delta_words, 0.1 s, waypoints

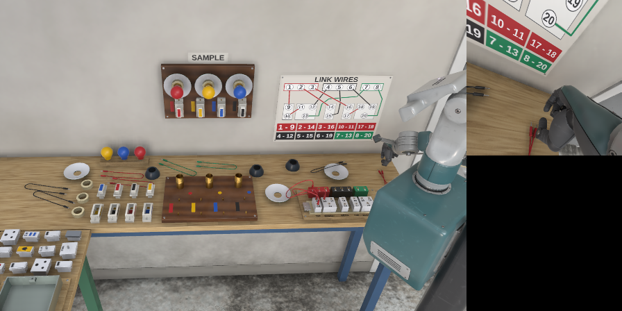R 632 1021 1263, -8 99 9, 20 -7 98, 5, tips 18 32 106, 18 61 108, 6 44 74, -10 40 66, -22 39 59. Base. Camera 1916, 2 63 78, 100 -3 0

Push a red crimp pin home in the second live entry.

R right 4 down 29 away 4 cw 10 close 5t501508497i502493498m500500500r500500499l501500500 B500500500
